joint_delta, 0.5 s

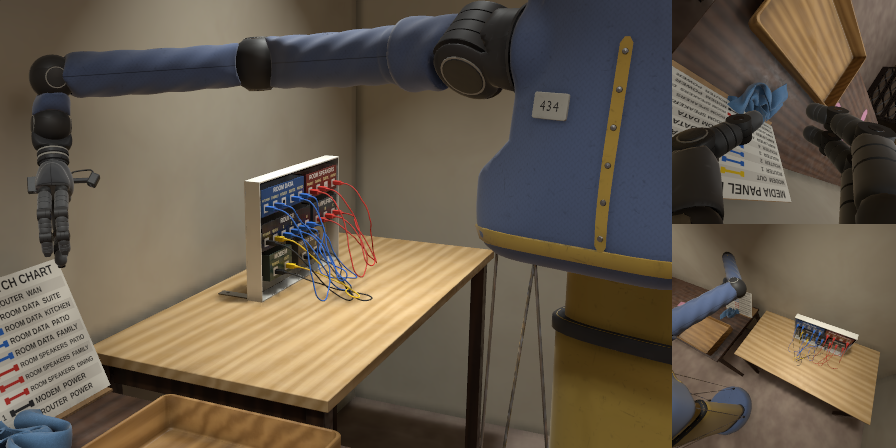R joints -39 86 38 74 -81 29 16, 556 -852 1157, 27 47 -84, 47 69 54, 50, tips 0 -37 177, 15 35 178, -15 35 178. Torso joints 921. Base. Camera 1307 574 1573, -71 -67 -23, -68 73 0

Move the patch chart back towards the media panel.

R426684381404558552316499t500500500i500500500m500500500 B500500500
